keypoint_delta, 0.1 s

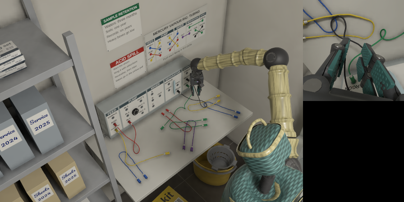R 188 1413 1479, -1 100 7, -100 0 -4, 26. Base. Camera 1539, -5 71 71, 100 7 0

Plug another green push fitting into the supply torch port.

R499507482503501490504501505 B500500500
